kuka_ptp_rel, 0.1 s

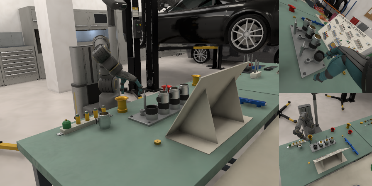R joints 59 12 23 89 35 79 -73, 426 -146 146, -12 18 -98, 83 56 0, 66, tips 13 0 104, 18 78 105, 3 78 105. Torso joints 430. Base. Camera 1139 -804 419, -68 68 -28, 71 70 -4

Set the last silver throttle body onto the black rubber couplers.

PTP_REL {A1 1.44, A2 -0.32, A3 -1.39, A4 1.23, A5 0.28, A6 -2.01, A7 -2.18}
